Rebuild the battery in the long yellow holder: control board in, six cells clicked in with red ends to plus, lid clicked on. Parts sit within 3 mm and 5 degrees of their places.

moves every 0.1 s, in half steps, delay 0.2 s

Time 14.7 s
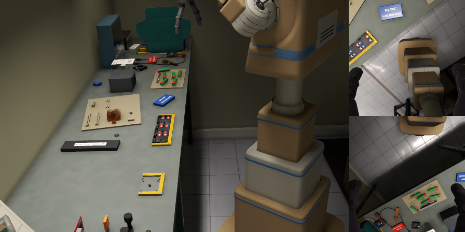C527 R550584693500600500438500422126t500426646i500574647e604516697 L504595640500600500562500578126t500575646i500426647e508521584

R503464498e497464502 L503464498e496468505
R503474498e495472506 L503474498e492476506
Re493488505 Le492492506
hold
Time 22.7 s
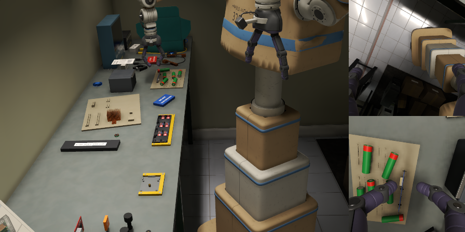C527 R460656699500600499400500499027t500478646i500521647e506563712 L551587490500600500455500589126t500575646i500426647e601511466

R505526514
hold
R504498499
R504496499
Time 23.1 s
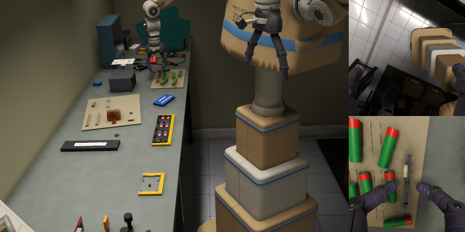C527 R462667708501600500400501505027t500478646i500521647e504562711 L551587490500600500455500589126t500575646i500426647e601511466

hold
hold
R503510515500504500500t500506500i500495500
R503524529500506500500
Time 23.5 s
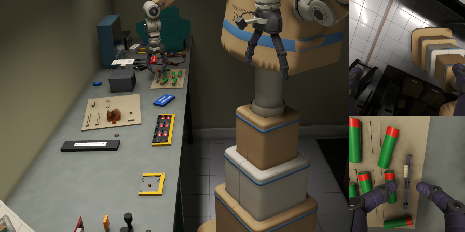C527 R462667709500600500400500505027t500478646i500521647e505563711 L551587490500600500455500589126t500575646i500426647e601511466

R503530525t500506500i500494500
R504530512t500506500i500494500
R502520503t500506500i500494500
Rt500506500i500494500
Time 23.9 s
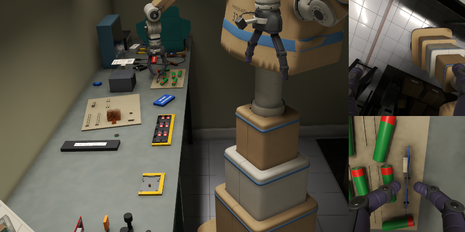C527 R462672713501600500400501507017t500484646i500517647e501563709 L551587490500600500455500589126t500575646i500426647e601511466

Rt500506500i500494500
Rt500506500i500494500
Ri500494500
R502498499t500504498i500493497
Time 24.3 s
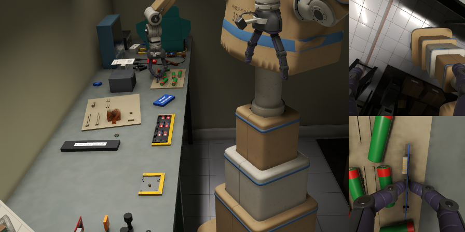C527 R462675713500600500400500507002t500491646i500510647e499563708 L551587490500600500455500589126t500575646i500426647e601511466

Rt500510494i500485492
R504494499t500515491i500478487
R503474498
R503452491500498500500t500514493i500478488
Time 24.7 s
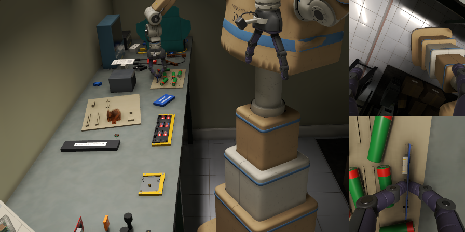C527 R462675713500600500400500507000t500494646i500507647e499563708 L551587490500600500455500589126t500575646i500426647e601511466

R503438459500488500500e530492518
R504440424500476500500e516488509 Le498498501
R502454394500458500500
R503474377502444499500
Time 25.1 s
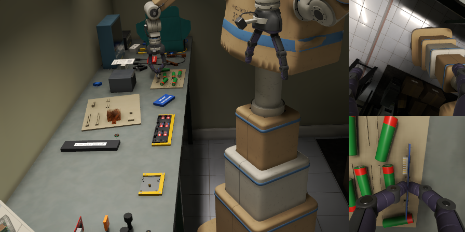C527 R462667710500600500400500504000t500494645i500507646e505562711 L551587490500600500455500589126t500575646i500426647e601511466

R499482367500426500500
R501486368499410498500
R504486368499398498500
R504488368499392498500
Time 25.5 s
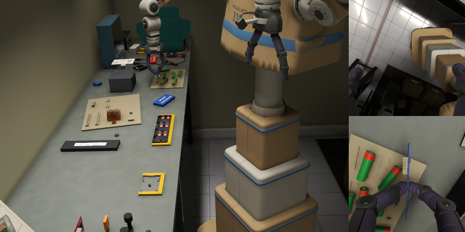C527 R462660686499600501406500465000t500494645i500507646e501561709 L551587490500600500455500589126t500575646i500426647e601511466

R505492370499390498500
R507494372499392498500e425500418
R509494368500388500500e425496406
R508496371500390500500e432496394
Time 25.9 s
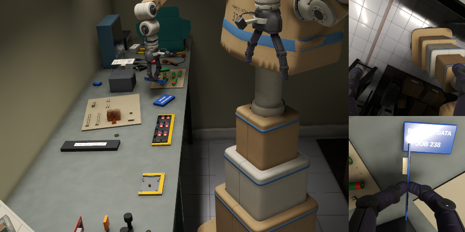C527 R462659658500600500458500409000t500494645i500507646e486562697 L551587490500600500455500589126t500575646i500426647e601511466

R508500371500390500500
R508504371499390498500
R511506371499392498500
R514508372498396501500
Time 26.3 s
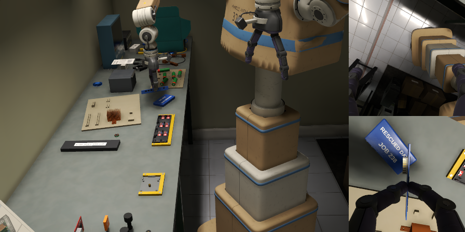C527 R464659630500600501539501408000t500494645i500507646e472562674 L551587489500600500455500589126t500575646i500426647e601510466

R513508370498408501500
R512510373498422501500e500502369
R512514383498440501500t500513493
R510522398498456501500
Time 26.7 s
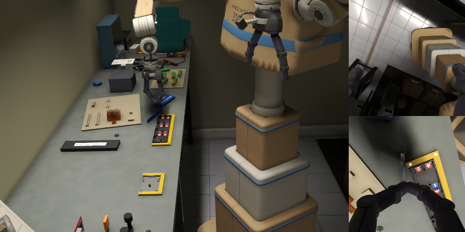C527 R466661602500600501591500459000t500496645i500505645e466563647 L551587489500600500455500589126t500575646i500426647e601511466

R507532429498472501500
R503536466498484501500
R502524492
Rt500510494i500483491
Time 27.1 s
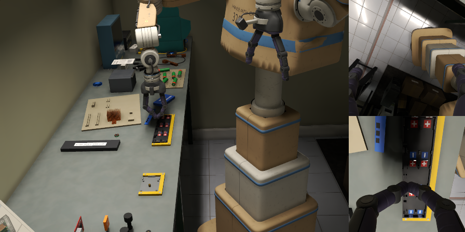C527 R468666580500600501600500493000t500495645i500506646e470566625 L552587489500600500455500589126t500575646i500426647e601511466

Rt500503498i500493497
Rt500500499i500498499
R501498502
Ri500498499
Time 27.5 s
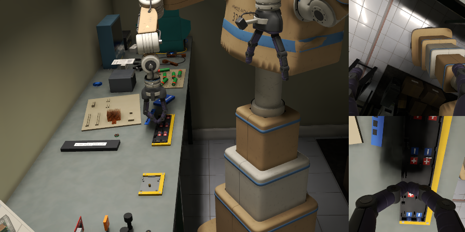C527 R468669579500600500600500496000t500494645i500506646e471569623 L552587489500600500455500589126t500575646i500426647e601511466

R497496514500502500500t500501499i500499499
R489494534500504500500t500496500i500504500
R481494561500508500500t500490501i500509501
R474496586500512500500t500490501i500510501
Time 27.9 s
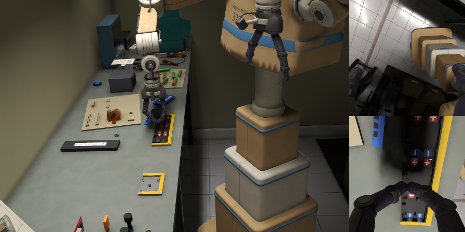C527 R467669580500600500600500495000t500493645i500507646e471569624 L552587489500600500455500589126t500575646i500426647e601511466

R467500600500516500500
R468506602500516500500i500503500
R472510590500514500500e497496570
R478510571500510500500
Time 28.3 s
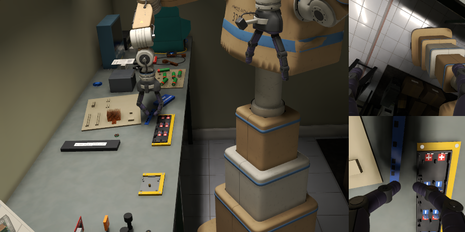C527 R461669598500600500599500486018t500483646i500517647e467567639 L551587489500600500455500589126t500575646i500426647e601511466

R488506542502506499500t500501500
R495502518i500499500
R501498504
hold
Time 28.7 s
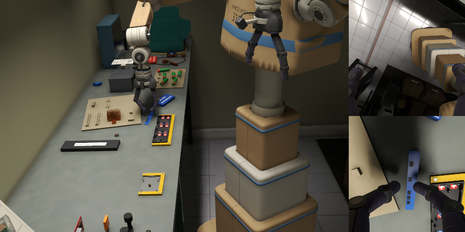C527 R456671611500600500598500479017t500483646i500517647e467567651 L551587489500600500455500589126t500575646i500426647e601511466

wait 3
R501498502
hold
hold
R502504503498502501500
R502508503
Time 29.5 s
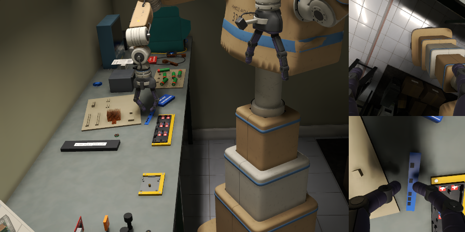C527 R456672611500600501598500479016t500483646i500516647e467567651 L551587489500600500455500589126t500575646i500426647e601511466

R504510502
R503510501
R501508502
R501504502
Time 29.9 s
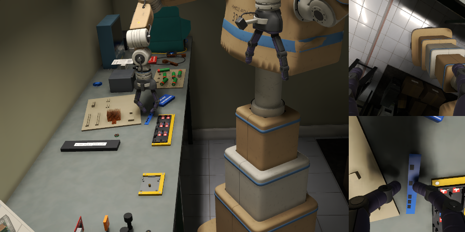C527 R457674611500600500598500479016t500483646i500516647e467568652 L551587489500600500455500589126t500575646i500426647e601511466

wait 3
R503500501
R504500502
R506500501
R508500502
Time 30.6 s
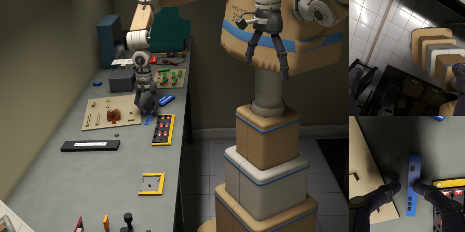C527 R457675611500600500598500478016t500483646i500516647e467569651 L551587489500600500455500589126t500575646i500426647e601511466

R512500499
R512500499i500503501
R509500499
R510500500
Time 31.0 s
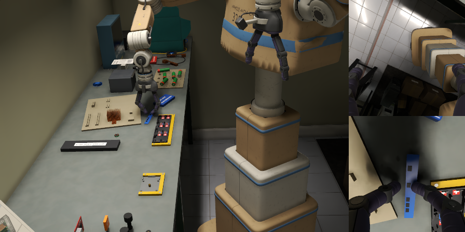C527 R458675611500600500598500478014t500483646i500514646e467570651 L551587489500600500455500589126t500575646i500426647e601511466

R509500499
R507500500
R507498500i500499500
R507498500
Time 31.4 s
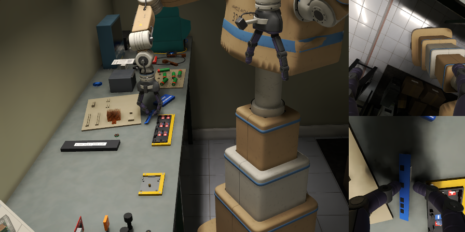C527 R460676611500600500598500478017t500483646i500517647e467570651 L551587489500600500455500589126t500575646i500426647e601511466

hold
hold
hold
R501492502499500496500t500502500i500496499
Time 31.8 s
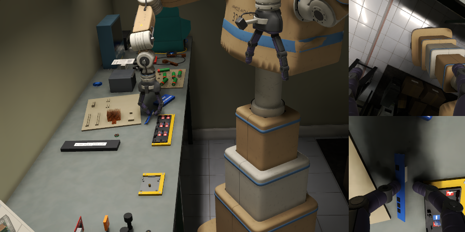C527 R461676610500600500598500478016t500483646i500516647e467570651 L551587489500600500455500589126t500575646i500426647e601511466

R501486502499500491500t500506498i500490496
R492486503497500485500t500502499i500496498
R485490503496500481500t500500501i500502501
R482494502496500481500
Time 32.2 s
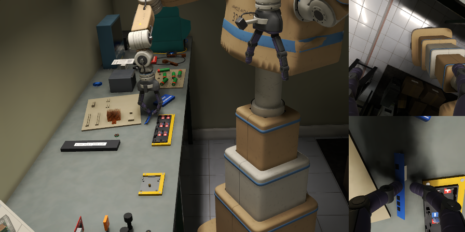C527 R460674610504600499598496478006t500487645i500510645e467570652 L551587489500600500455500589126t500575646i500426647e601511466

R484498501495500486500t500499501
R491500501497500492500
hold
hold
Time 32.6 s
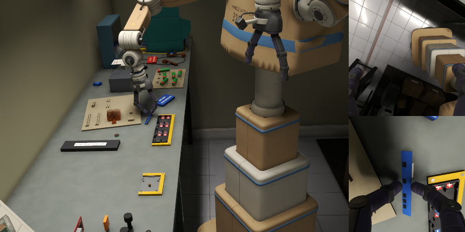C527 R457674611517599496596483479011t500485646i500513646e467570650 L551587489500600500455500589126t500575646i500426647e601511466

R498498501
R498502501
hold
R507502500
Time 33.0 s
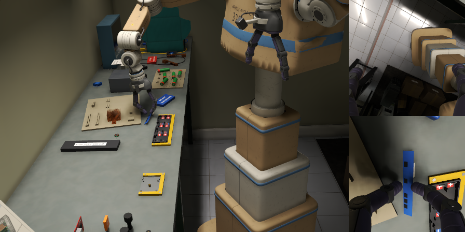C527 R456674610517598496596482479011t500485646i500513646e467570649 L552587489500600500455500589126t500575646i500426647e601511466

R509502499
R509504499
R509502499
R512500499
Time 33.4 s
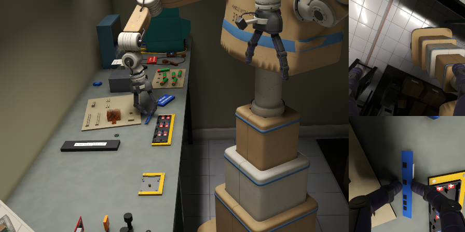C527 R457675610517598496596483479011t500485646i500513646e467571649 L551587489500600500455500589126t500575646i500426647e601511466

R512500499501500504500
R512500499501500509500
R512498499501502509500
R512496499502502506500
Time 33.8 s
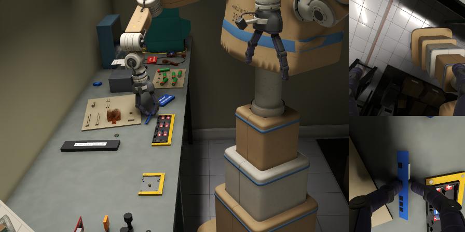C527 R459676610515599497597485479011t500485646i500513646e467571649 L551587489500600500455500589126t500575646i500426647e601511466

hold
hold
hold
hold
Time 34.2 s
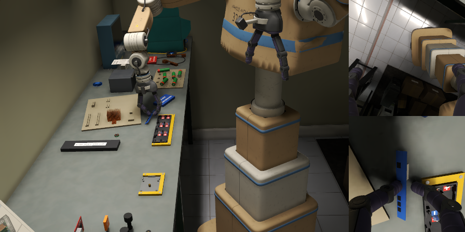C527 R460676609511599498597488478012t500485646i500513646e467571650 L551587489500600500455500589126t500575646i500426647e601511466

R499498503501500504500
R493498505502500506500
R491498504502500506500
R491498504501498504500
R489498505
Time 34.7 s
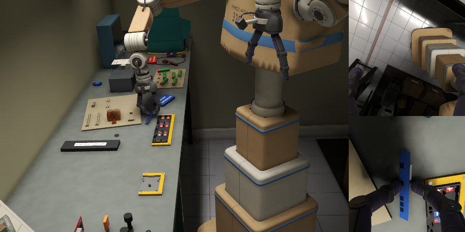C527 R459676610509600498597491478012t500485646i500513646e467571650 L551587489500600500455500589126t500575646i500426647e601511466

R489498505
R492494503499502498500
R497490502498500494500
R495490503498500489500
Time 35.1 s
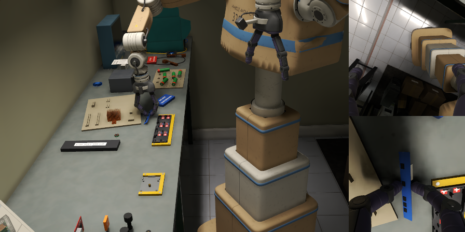C527 R457676610507600498597492478012t500485646i500514647e467571650 L551587489500600500455500589126t500575646i500426647e601511466

R491490504498500487500
R492492503498500489500
R497496502498500494500
hold
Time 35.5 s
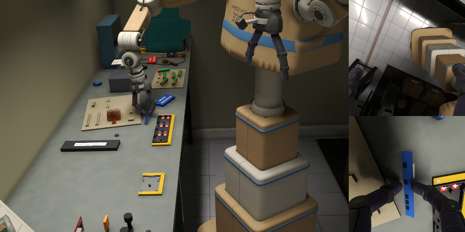C527 R455675611515599497596485478012t500485646i500514647e467571649 L551587489500600500455500589126t500575646i500426647e601511466

R501498502
hold
hold
R502500499500494500500
R502502496500490500500
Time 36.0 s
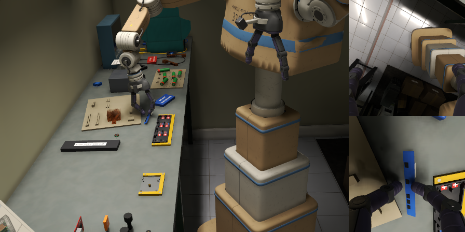C527 R454675611517598496596483478012t500485646i500514647e467571648 L551587489500600500455500589126t500575646i500426647e601511466

R503502498500492500500
R507502500
R508502502
R507502500
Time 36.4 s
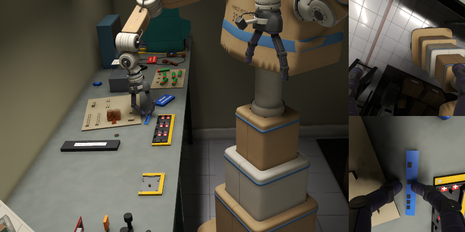C527 R455675610517598497597482483012t500485646i500514647e467571647 L551587489500600500455500589126t500575646i500426647e601511466

R506502501
R506502501i500502501
hold
Ri500504502
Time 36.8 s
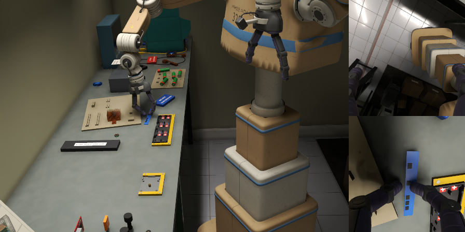C527 R455676610517598497597483484010t500485646i500512645e467572647 L552587489500600500455500589126t500575646i500426647e601511466

hold
Ri500505503
Ri500506503
hold
Ri500507503
R507502500
R512502499i500508503
R513502501
R513502501499500503500i500505502
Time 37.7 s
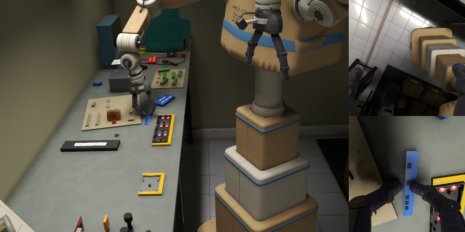C527 R456676610517598497597482484010t500485646i500512646e467572647 L551587489500600500455500589126t500575646i500426647e601511466

R513500501500500507500i500498499
R512500499502500511500i500496498
R510498500502500511500i500496498
R509498499501500509500
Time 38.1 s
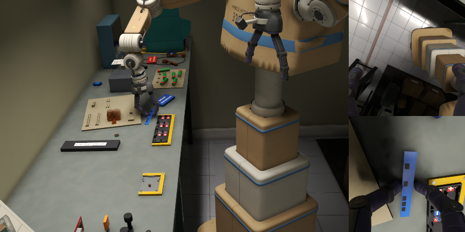C527 R458676610515599498597485483016t500486646i500518648e467572648 L551587489500600500455500589126t500575646i500426647e601511466

R507498500
R507498500499500503500
R506498501
hold
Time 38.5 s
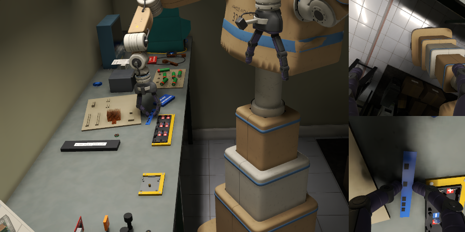C527 R459677609509600499598491483013t500485646i500515647e467571649 L551587489500600500455500589126t500575646i500426647e601511466

hold
Rt500494500i500505500
R502496503501500502500t500493499
R504496509502502506500
R507496517501502509500t500498500e498490508
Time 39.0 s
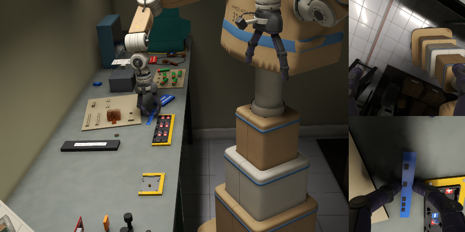C527 R460677609508600499598491483015t500484646i500516646e467571650 L551587489500600500455500589126t500575646i500426647e601511466

R509498528502504511500t500501500e500492517
R510498532502504511500
R508500522t500501500i500499500
R503498508
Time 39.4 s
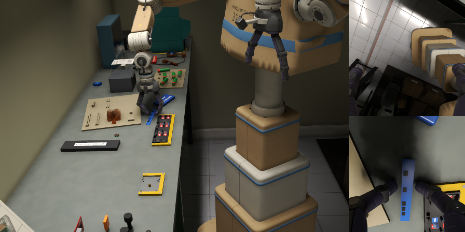C527 R460676613503600500598497482025t500479646i500520647e467570652 L551587489500600500455500589126t500575646i500426647e601511466

R501498502
hold
hold
hold
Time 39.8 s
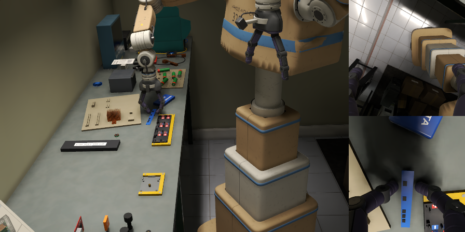C527 R461677615500600500598500481023t500480646i500519647e468570655 L551587489500600500455500589126t500575646i500426647e601511466

Rt500504500i500495500
R503498501
Rt500504500i500495500
Rt500504500i500495500
Rt500499500i500498500
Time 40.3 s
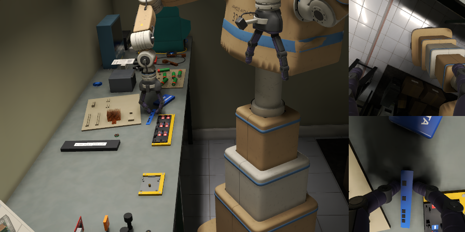C527 R461677615500600500598500481016t500483646i500515647e468570655 L551587489500600500455500589126t500575646i500426647e601511466

Rt500503499i500494498
Rt500507497i500489495
Rt500511496i500484493
Rt500509497
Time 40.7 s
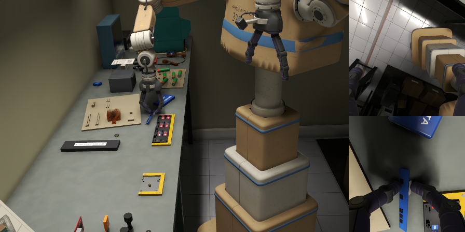C527 R461677615500600500598500481009t500485645i500511646e468570655 L551587489500600500455500589126t500575646i500426647e601511466

Rt500502500i500497499
hold
Rt500502500i500496499
Rt500502500i500498500
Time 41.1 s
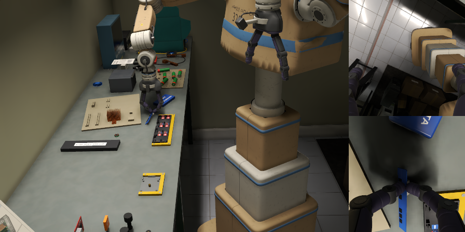C527 R461677615500600500598500481000t500490644i500506644e468570655 L551587489500600500455500589126t500575646i500426647e601511466

hold
R502488503i500496499
R503466505t500502499i500495498
R509456523498502501500t500503499
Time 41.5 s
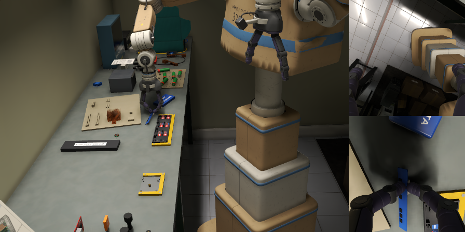C527 R461676615500600500598500481000t500490645i500507645e468570655 L551587489500600500455500589126t500575646i500426647e601511466

R520460554500504500500t500504499i500495498
R528474580500510500500t500501502i500500503
R521486559500510500500t500501502
Rt500503501i500499501
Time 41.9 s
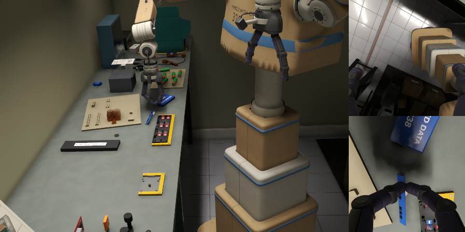C527 R464669623500600500598500478000t500491645i500505645e468565663 L551587489500600500455500589126t500575646i500426647e601511466

R501498502t500503499i500496498
Rt500507497i500489495
Rt500505498i500493497
Rt500504498i500494498
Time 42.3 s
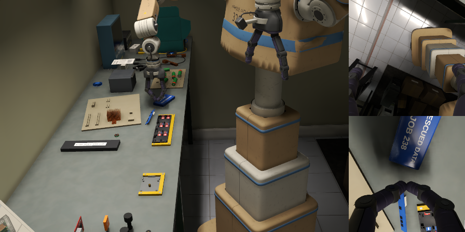C527 R465668628500600500597500475000t500492646i500505647e470564670 L551587489500600500455500589126t500575646i500426647e601511466

R501498497
R493498483498498497500t500500499i500499499
R485498467497498492500t500495500i500506500
R478500450498496489500t500493500i500509500
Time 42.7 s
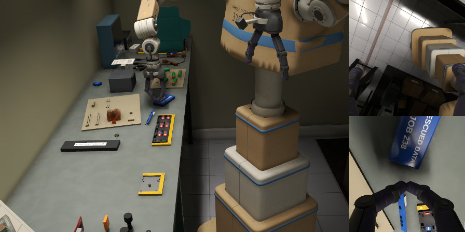C527 R465668627500600500597500475000t500492646i500505647e470564670 L551587490500600500455500589126t500575646i500426647e601511466

R473502439498496487500t500495500
R473508439496494483500
R475514447496494483500
R483518461498496489500
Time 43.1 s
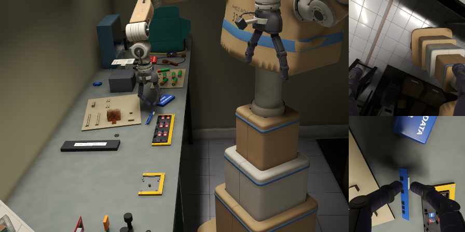C527 R460669616510600498597490478010t500486646i500513647e468566660 L551587489500600500455500589126t500575646i500426647e601511466

R491516477498498494500
R496506491
R500500500498500501500
hold
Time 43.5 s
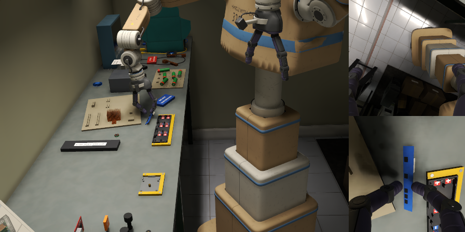C527 R456673608518598497596482481012t500486646i500514647e467570648 L551587489500600500455500589126t500575646i500426647e601511466

hold
hold
hold
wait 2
R502502506
